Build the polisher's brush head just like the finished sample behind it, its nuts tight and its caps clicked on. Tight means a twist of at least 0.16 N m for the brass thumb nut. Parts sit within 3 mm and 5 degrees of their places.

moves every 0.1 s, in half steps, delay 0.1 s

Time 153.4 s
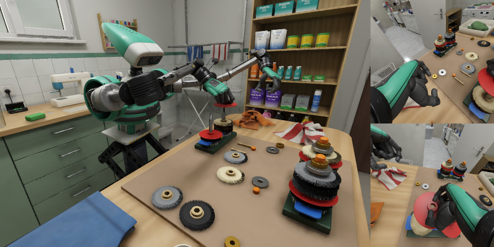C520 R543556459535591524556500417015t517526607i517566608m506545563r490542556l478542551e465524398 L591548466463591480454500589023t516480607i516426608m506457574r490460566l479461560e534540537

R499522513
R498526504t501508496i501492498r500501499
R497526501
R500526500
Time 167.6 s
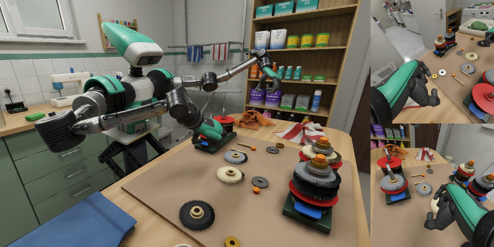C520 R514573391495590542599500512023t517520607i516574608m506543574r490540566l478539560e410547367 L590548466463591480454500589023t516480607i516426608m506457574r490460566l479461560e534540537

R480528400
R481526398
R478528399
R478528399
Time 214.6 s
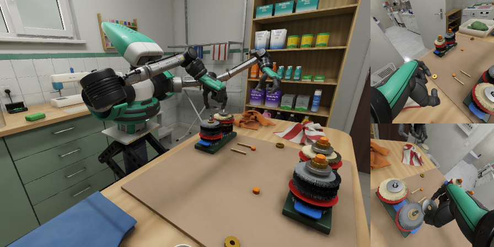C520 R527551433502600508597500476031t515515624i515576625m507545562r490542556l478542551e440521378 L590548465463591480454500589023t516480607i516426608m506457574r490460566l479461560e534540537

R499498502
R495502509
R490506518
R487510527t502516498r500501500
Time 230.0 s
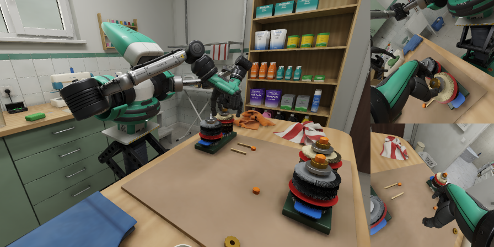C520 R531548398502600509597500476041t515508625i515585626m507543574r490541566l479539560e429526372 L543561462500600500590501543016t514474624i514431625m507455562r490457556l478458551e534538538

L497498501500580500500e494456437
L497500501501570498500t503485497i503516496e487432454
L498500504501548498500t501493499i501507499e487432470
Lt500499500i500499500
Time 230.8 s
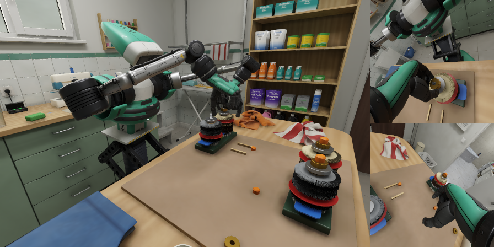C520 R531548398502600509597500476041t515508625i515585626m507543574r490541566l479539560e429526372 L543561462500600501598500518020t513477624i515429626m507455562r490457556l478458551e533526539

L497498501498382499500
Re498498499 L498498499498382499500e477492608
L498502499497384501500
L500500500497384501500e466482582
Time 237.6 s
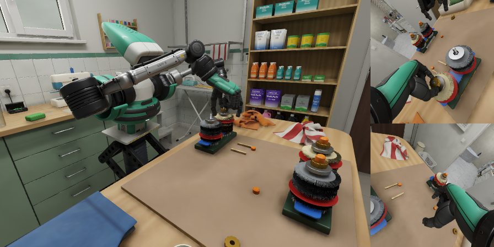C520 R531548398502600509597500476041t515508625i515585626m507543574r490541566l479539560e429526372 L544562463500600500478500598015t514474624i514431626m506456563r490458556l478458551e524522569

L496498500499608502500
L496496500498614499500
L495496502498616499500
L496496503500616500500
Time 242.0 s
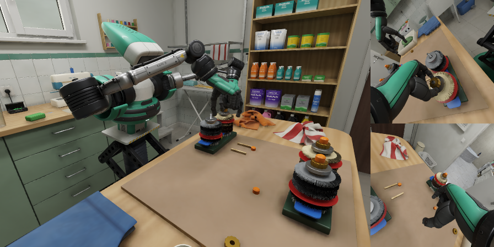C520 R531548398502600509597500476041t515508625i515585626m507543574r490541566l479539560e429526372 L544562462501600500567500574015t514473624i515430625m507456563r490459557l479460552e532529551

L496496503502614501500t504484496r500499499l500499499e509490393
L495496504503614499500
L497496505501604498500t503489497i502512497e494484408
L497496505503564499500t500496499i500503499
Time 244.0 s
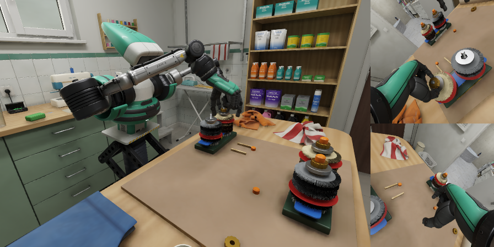C520 R530547398502600509597500476041t515508625i515585626m507543574r490541566l479539560e429526372 L543562463499600500430499572020t514478624i515428625m507457567r490459560l478460554e522514566

L500500500501386498500e499442403
L502498501504410497500t501495500i499500500m499500508r500500506l501501505
L501498503504456497500i500499500
Lt501500500i499500500
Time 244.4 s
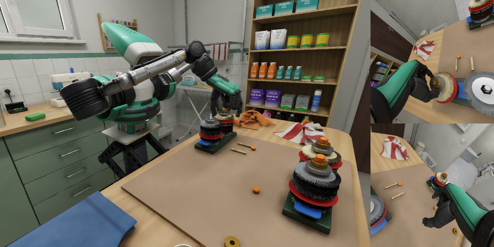C520 R530548398502600509597500476041t515508625i515585626m507543574r490541566l479539560e429526372 L544562463500600500400500500019t514477624i515429625m506457571r490460563l479461557e522503549

Lt501494499i501507499m500499501r500500501
L500500500500500500500t501488497i501514497m500500497r500500497l500499498
Lt501483496i502517496l501500497
Lm500500497r500500497l501500497
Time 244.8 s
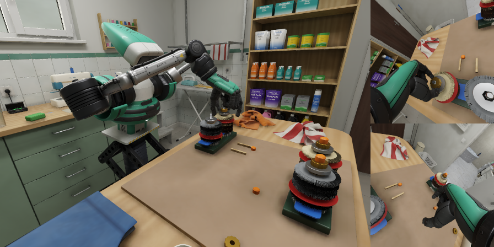C520 R530547398502600509597500476041t515508625i515585626m507543574r490541566l479539560e429526372 L543562463500600500400500499016t515475624i515431625m506457572r490459564l479461558e522502548

L500500500500526500500t502483496i502516496m500500497r500500497l501500497
L500500500500570500500m500500497e502528563
L498500499500602500500m500500497r500500497l500500498
L498500499498612499500m500500497r500500497l500500498
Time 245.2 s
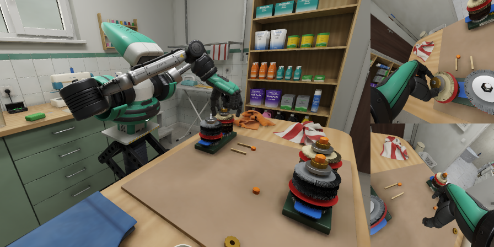C520 R530547398502600509597500476041t515508625i515585626m507543574r490541566l479539560e429526372 L544562463500600501405500531015t515474624i515431625m506457568r491460561l480461555e522508559

L498500499497610501500e496556569
L496498498499606502500m500500497r499499498l500499498
L495498497500602500500
L496498498498600499500
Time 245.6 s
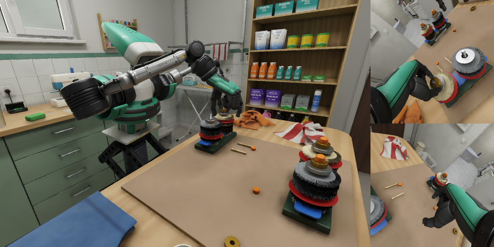C520 R531548398502600509597500476041t515508625i515585626m507543574r490541566l479539560e429526372 L544562463500600501454499589015t514474624i514431625m506457565r490459558l479460552e523518569

L496498500497600501500i503517495m500499498r500499499l500499499e525554484
L496496500499606502500
L496496500500612500500
L495496502500616500500t503485496i503518495m500499500r500499499l500499500
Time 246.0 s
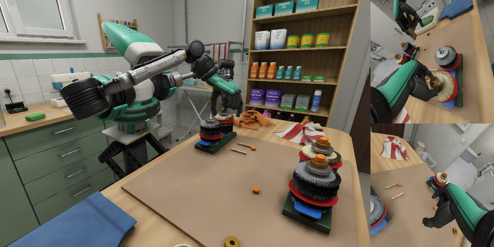C520 R531548398502600509597500476041t515508625i515585626m507543574r490541566l479539560e429526372 L544562462500600500527500596015t514473624i514430625m506456563r490458557l478459551e529527562

L495496502500616500500
L496496503500616500500e521502395
L495496504502616501500e511492394
L497496505503614499500e502488394
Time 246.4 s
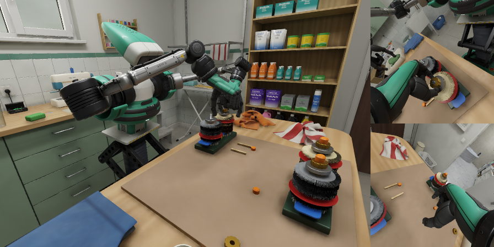C520 R531548398502600509597500476041t515508625i515585626m507543574r490541566l479539560e429526372 L544562462500600499589500545016t514474624i514431625m506455563r490457556l478458551e533529541

L497496505503610499500t502487497i502514497e493482400
L499496506503572499500t501495499i501505499
L499496506503524499500t500501500i500499500
L501496507502464496500i500498500e502492529
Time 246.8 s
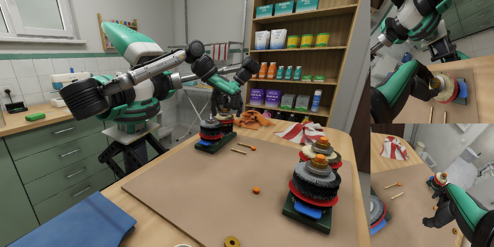C520 R530548398502600509597500476041t515508625i515585626m507543574r490541566l479539560e429526372 L543562462499600499599501484017t514475624i514431625m506455563r490457556l478458551e532527528

L500498504502414496500t501501500i500498500
L500498504503390499500i500498500
L499498502502384501500e492498610
L500498500500382500500
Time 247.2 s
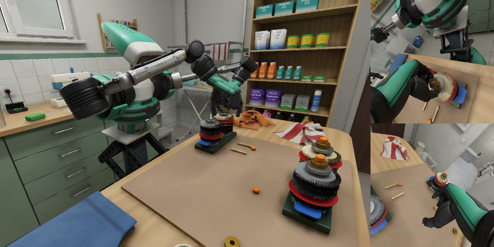C520 R530548398502600509597500476041t515508625i515585626m507543574r490541566l479539560e429526372 L543562463500600501591500542020t514477624i514428625m506455563r490457556l478458551e532526546

L497498501498382499500t500501500i500501500m500500501r500500501l500500501e476492610
L499498502498384499500m500501505r500501502l500501503
L499500502497384501500m500502507r500502506e464478581
L500500500497388501500t501501500m500501507
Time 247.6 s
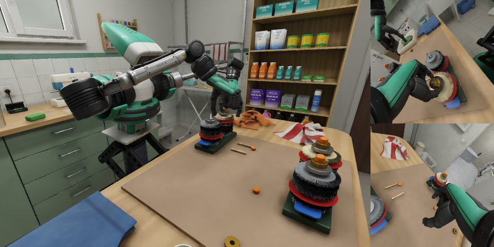C520 R530547398502600509597500476041t515508625i515585626m507543574r490541566l479539560e429526372 L544562463500600501530499595020t514477624i514428625m506456566r490458558l478459553e526524565

L498498499498394499500i501501500m500501503r500501504l500500502
L498500499498398499500i501502500m500500502r500500502
L500500500498400499500e488460493
L500500500500398500500l501500501
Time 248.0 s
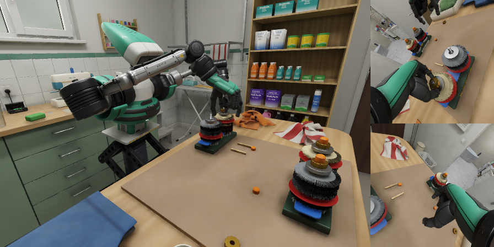C520 R530548398502600509597500476041t515508625i515585626m507543574r490541566l479539560e429526372 L543562463499600500456499590020t515478624i515428626m506457571r490460563l478459555e523517569

L500498500501392498500
L502500501501386498500e500438425
L502498501501384498500l500501501
L502496501502402496500t500495500m500500503r500500503l500502504
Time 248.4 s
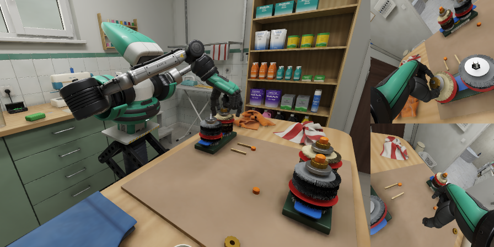C520 R530547398502600509597500476041t515508625i515585626m507543574r490541566l479539560e429526372 L543562463499600500409499542020t515478624i515428626m506457571r490459563l479459556e523509560

L500498500502446496500i499500500
Lt500495500
Lt501496499i500504499m500499500l501500500
L500498500500518500500t501491498i501510498m500499498r500500498l501499498
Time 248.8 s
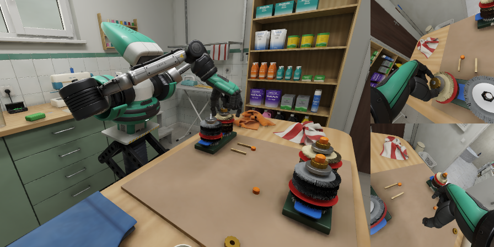C520 R530548398502600509597500476041t515508625i515585626m507543574r490541566l479539560e429526372 L543562463500600500400500499018t514476625i515429626m506457574r490459566l478461560e523503549

L500500500500560500500t502485496i502516496m500500497r500500497l501500497e498520554
L500500500500598500500t501483495i502516496m500500497l501500497
L498498499498612499500t502483495i503517496m500500497r500500497
L498498499498612499500m500500497r500500497l500500497e496554573
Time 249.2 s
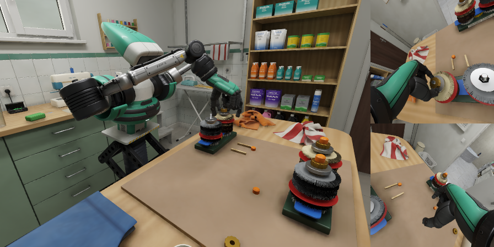C520 R530548398502600509597500476041t515508625i515585626m507543574r490541566l479539560e429526372 L544562463500600500411500546015t515474624i515431625m506457571r490460563l479461557e523511563

L498498499498606499500m500500497
L496498498500602500500i502518495m500500497r500500497l500500498
L496498498499600502500t502485496m500500497l500499498
L496496498499600502500m500500497r500499497
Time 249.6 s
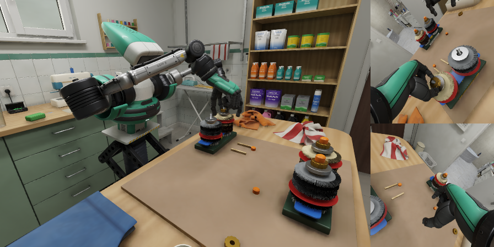C520 R531548398502600509597500476041t515508625i515585626m507543574r490541566l479539560e429526372 L544562463500600501459500591015t514473624i515430625m506456567r490460560l479461554e523518569

L497496501498604499500
L495496502498610499500t502484496m500499498l500499499
L495496502500614500500r499499498l500499499
L496496503500616500500
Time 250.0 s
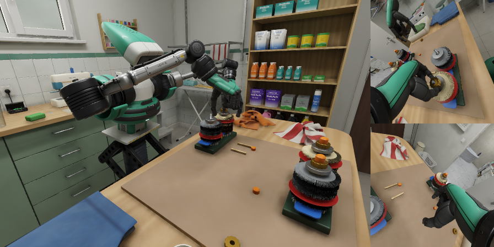C520 R531548398502600509597500476041t515508625i515585626m507543574r490541566l479539560e429526372 L544562462500600500542500591015t514474624i514431625m506456564r490459557l479459552e529527559

L496496503500616500500e524504394
L498496504500616500500
L498496504501614498500e504490393
L497496505501612498500t503486497i503516496r500499499l500499499
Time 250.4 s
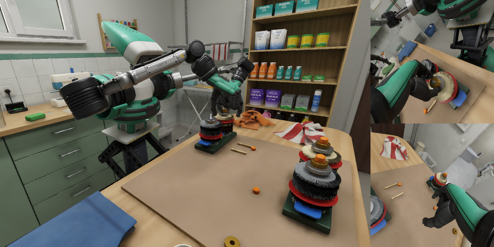C520 R531548398502600509597500476041t515508625i515585626m507543574r490541566l479539560e429526372 L544563462500600499596501529015t514474624i514431625m506455563r490458556l478459552e533527537

L500496504503580499500t501493499i501507499r500499500e494492428
L500496504503534499500t501500500i500499500r500501500l500500501
L499496506501474498500t500501500i500499500r500501500l500501501
L499496506501422498500t500501500i500498500e505500569
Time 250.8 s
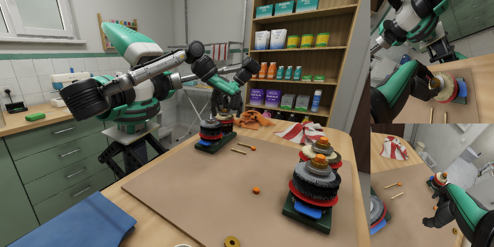C520 R530548398502600509597500476041t515508625i515585626m507543574r490541566l479539560e429526372 L543562462499600499599500486018t513476625i514430625m506455563r490458556l478458551e532527530

L500498504501394498500
L499500502500384500500e494498611
L498498499499382502500
L497500501499382502500e477490608
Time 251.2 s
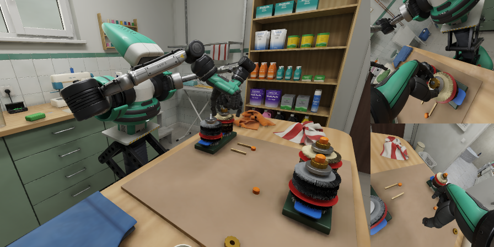C520 R531547398502600509597500476041t515508625i515585626m507543574r490541566l479539560e430526372 L544562463501600501582499557019t513476625i514428626m506455563r490459556l478459552e531526551

L499500502500384500500
L500500500498384499500i500501500
L498502499497388501500e467476564
L498500499496394500500t500501500
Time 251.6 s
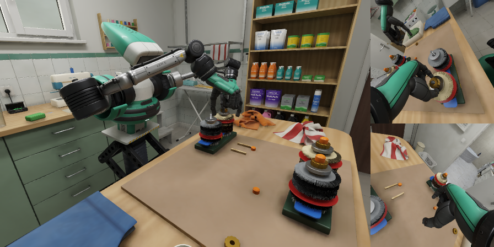C520 R530548398502600509597500476041t515508625i515585626m507543574r490541566l479539560e429526372 L544562463500600502514498599019t513476625i514427626m506455563r490459556l478459552e525522567

L498498499498398499500
L498498499498398499500i500502499
L498500499498398499500e492454477
L498500499499394497500
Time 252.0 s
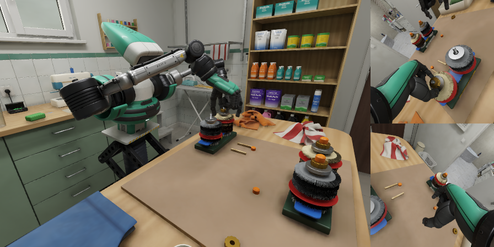C520 R530548398502600509597500476041t515508625i515585626m507543574r490541566l479539560e429526372 L544562463499600500444499583020t513477625i514428625m506455563r490459556l478459552e522515567

L499500502501388498500
L499500502501384498500e500440409
L500498500501394498500t502496500i501499501m500501511r500501510l501502508
L498498499501436498500t502494500
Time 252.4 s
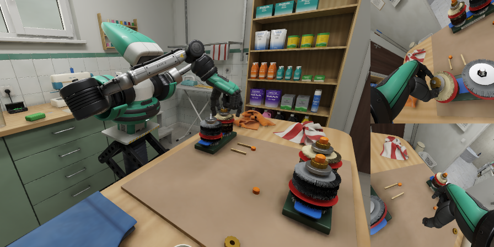C520 R530548398502600509597500476041t515508625i515585626m507543574r490541566l479539560e429526372 L544562463499600500404499527019t513477625i514429625m506455563r490459556l478459552e523506556

Lt502497499i501501500
Lt502493499i501507499m500500501r500500501l501500501
Lt502488497i501512497m500500497r500500497l501499498
Lt502485496i501513497
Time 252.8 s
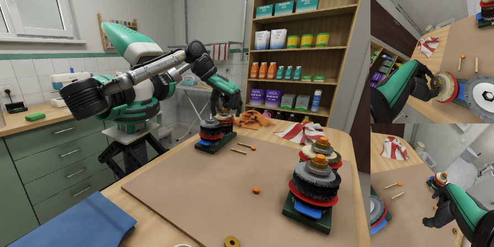C520 R530547398502600509597500476041t515508625i515585626m507543574r490541566l479539560e429526372 L543562463500600500400500499016t514475624i516431625m506457573r490460565l479461559e522503548

Lt502484496i501512497m500500497r500500497l501500497
L501500498500510500500t503483495i502513496m500500497r500500497l500500498
L501500498500550500500m500500497l500500498e499516547
L501500498498592499500m500500497r500500497l500500498
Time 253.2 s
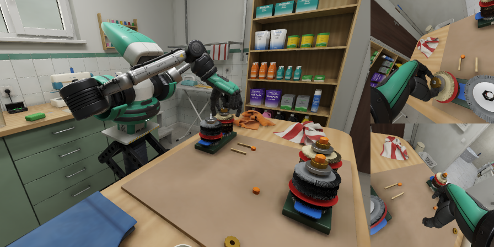C520 R530547398502600509597500476041t515508625i515585626m507543574r490541566l479539560e429526372 L543562463500600501400500505015t513474624i515432625m507457569r490460561l479460556e522504552

L499498497497612501500m500500497l500499498e499554593
L499498497497614501500t503484496i502514497m500500497r500499497l500499498
L497498496498608499500
L496498498498602499500m500499498r500499498l500499498
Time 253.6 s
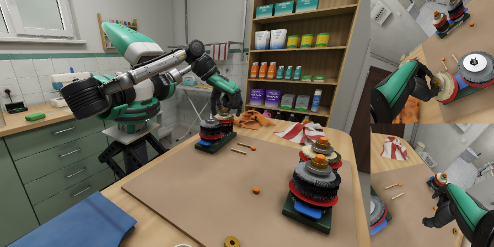C520 R531547398502600509597500476041t515508625i515585626m507543574r490541566l479539560e429526372 L544562463500600500433499574014t514473624i515431625m507457565r490459558l478459553e522516568

L495498497498600499500
L496496498498600499500e522554489
L496496500500604500500t503485496i503516496m500499499r500499499l500499499
L496498500500610500500
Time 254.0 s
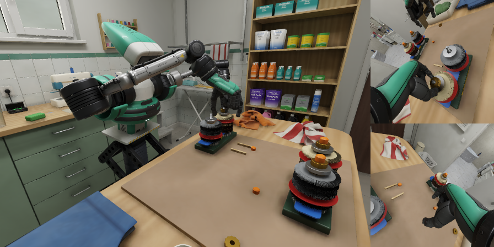C520 R531548398502600509597500476041t515508625i515585626m507543574r490541566l479539560e429526372 L544562463501600500499500600015t513473624i515430625m507456564r490459557l478459552e526526567

L496496500500614500500
L495496502502616501500
L494496503502616501500e524504399
L495496504500616500500
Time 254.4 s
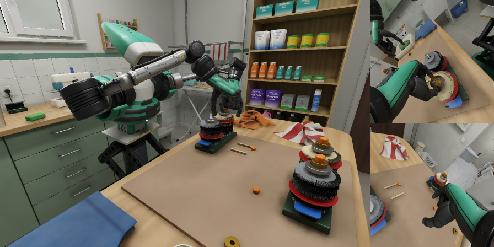C520 R531548398502600509597500476041t515508625i515585626m507543574r490541566l479539560e429526372 L544563462500600499572500569015t513473624i515430625m507455563r490458556l478458551e532529549

L495496504501616498500e506484389
L496496507503616499500
L498496508504590497500t502493498i501508498e493484421
L498496508504546497500t501500500i500499500e494486460
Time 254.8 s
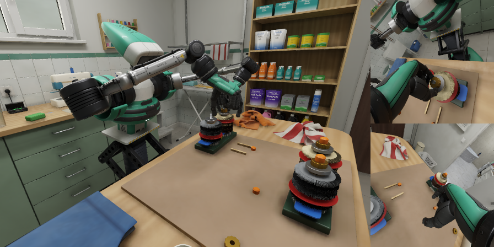C520 R530548398502600509597500476041t515508625i515585626m507543574r490541566l479539560e429526372 L543563462499600498600501494016t512473624i515431625m507455563r490458556l478458551e533528529

L500496509504488497500t501500500e499490511
L501496507503432499500t500501500i500498500e503494557
L502500505503398499500
L500498504503386499500t501499500
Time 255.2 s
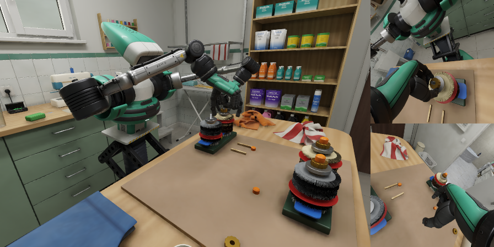C520 R530548398502600509597500476041t515508625i515585626m507543574r490541566l479539560e429526372 L543562462500600499600500505019t512476624i515429625m507455563r490458556l478458551e533526533

L499500502502384501500e487496610
L497498501500382500500
L499500502500382500500
L499500502500384500500e466482586
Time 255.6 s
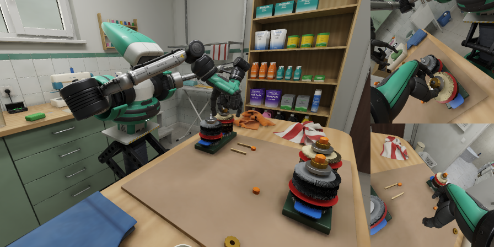C520 R530548398502600509597500476041t515508625i515585626m507543574r490541566l479539560e429526372 L544562462500600500564499577019t513476624i515428625m507455563r490458556l478458551e530526555

L499500502500388500500i500501500
L497500501498394499500
L497502501498398499500
L500500500500398500500e485460503
